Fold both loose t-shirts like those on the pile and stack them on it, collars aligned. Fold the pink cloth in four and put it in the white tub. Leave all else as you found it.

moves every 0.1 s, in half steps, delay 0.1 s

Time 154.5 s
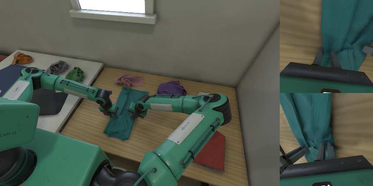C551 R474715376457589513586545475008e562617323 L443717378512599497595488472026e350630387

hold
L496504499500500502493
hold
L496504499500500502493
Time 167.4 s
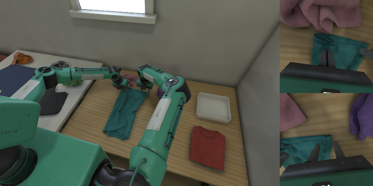C551 R499713424500600500596500472042e530617346 L460715434525596510593479469003e367631389

R500504498 L509498529
R500504498 L506496517
R499502496 L500490508502500500500
R499502496 L490482502
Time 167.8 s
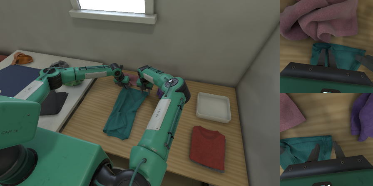C551 R499714424500600500596500472042e530618346 L463714439525596509593479469008e373633388

R500502498 L482472501
R500502498 L477462500e481478505
R500502498 L470452497e470470505
R500502498 L469452491
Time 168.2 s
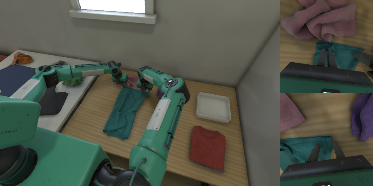C551 R499715424500600500596500472042e530619346 L459708440525596510593479469008e369630389

R500502498 L480468493
L493488496
hold
hold
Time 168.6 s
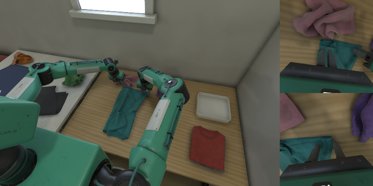C551 R499716424500600500596500472042e530619346 L455703439525596510593479469008e363625390

hold
R499498496
R499500496
hold
R501502498
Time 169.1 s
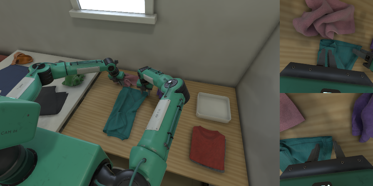C551 R499716424500600500596500472042e530619346 L455703439525596510593479469008e363625390

hold
R500502498
hold
R500502498
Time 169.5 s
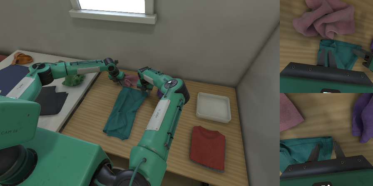C551 R499717424500600500596500472042e530620346 L455703439525596510593479469008e363625390

hold
R499502496
hold
R500502498
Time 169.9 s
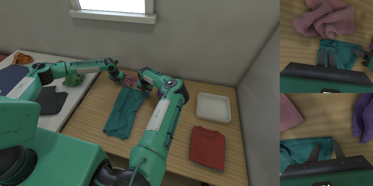C551 R499717424500600500596500472042e530621346 L455703439525596510593479469008e363625390

hold
hold
R500498498 L487488481500506502503
L474478463500512502506
R499496496 L468474456500514502500
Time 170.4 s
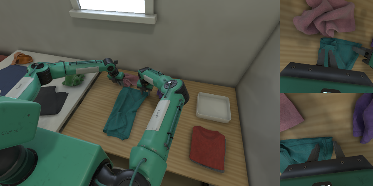C551 R499717425500600500596500472042e530621346 L453702437525597509592480466014e362625390

R499496496500500500494 L468476456500516502503
R503498497 L470478456500516502500e464482497
R505500497500500500490 L472480455500514502500
R507498496 L474482455499514502500
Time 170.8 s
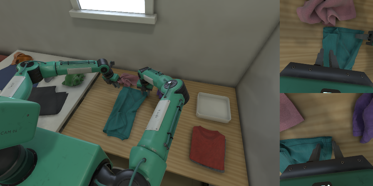C551 R499717424500600500596500472032e530621346 L447697428524597507588481456017e351621389

R505498497500500500495 L474484453499516502505
R505498497 L476486453500516502500
R505498497500500500495 L479488450501516504503
R507498496 L481492449499516504500
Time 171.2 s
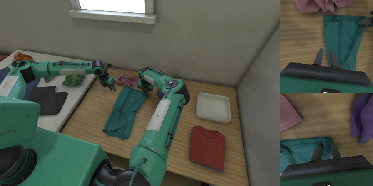C551 R500717424500600500596500472023e530621346 L441694418524597505583483446025e344619387

R507498496500500500496 L483494449499514502503e480494495
R505498497 L485496448500518502500e480492495
R503498495500500500495 L485498448502522501500e480492495
R505498495 L484498446504522501500
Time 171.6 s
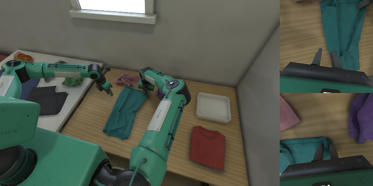C551 R502717424500600500596500472014e531621345 L438693407522597502575484436028e338617386

R507498496501500498493 L484498446504522501505
R507498496502500500493 L484498446502522501500
R507500496500500500500 L486500444502522501500
R507500496 L486498444502522501500
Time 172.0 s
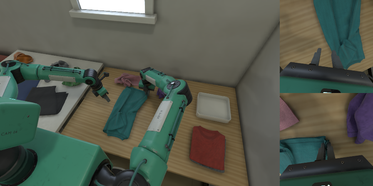C551 R503717423500600501596500472006e532620345 L434693396522598501564487424033e334616385

L484498444502524500505
L484498444502524500500
L484500446502520501500e491496496
L491500465502512501500
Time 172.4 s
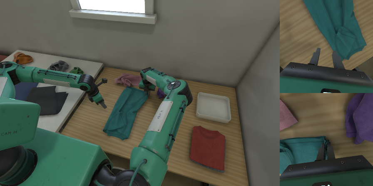C551 R503717423500600500596500472006e533620344 L431693384522598500550488414038e330616383

hold
L501498498
hold
hold
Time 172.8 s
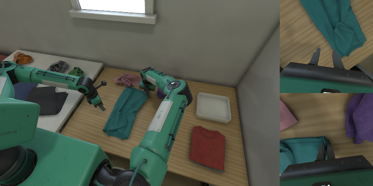C551 R503717423500600500596500472006e533620344 L430693382522598500547489412038e329616383

hold
L501498498
hold
L501498498
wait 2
R500494498501500496500
R498488499502500491500
R494484500501502487500
